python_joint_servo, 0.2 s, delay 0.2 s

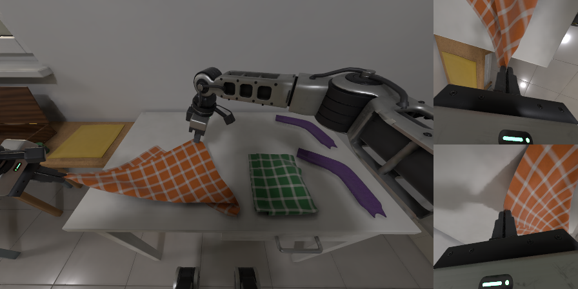R joints 90 5 -95 69 -84 72 -19, 502 71 243, 4 24 -97, -99 15 -1, 2. L joints 98 106 -101 126 79 -70 -71, 335 430 252, 34 0 -94, -94 5 -34, 3. Torso joints 374. Base. Head 0 45. Camera 121 0 592, 71 0 -71, 0 -100 0
right.servo_j([1.566, 0.089, -1.652, 1.202, -1.474, 1.254, -0.324])
right.gripper.move(0.002)
left.servo_j([1.706, 1.850, -1.763, 2.208, 1.376, -1.216, -1.235])
left.gripper.move(0.003)
torso.move(0.374)
base.move(0.000, 0.000, 0.000)
head.move(0.001, 0.783)

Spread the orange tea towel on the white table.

right.servo_j([1.719, 0.125, -1.589, 1.238, -1.436, 1.374, -0.328])
right.gripper.move(0.004)
left.servo_j([1.775, 1.707, -1.587, 2.081, 1.474, -1.319, -1.279])
left.gripper.move(0.004)
base.move(0.000, 0.000, -0.001)
head.move(0.002, 0.781)
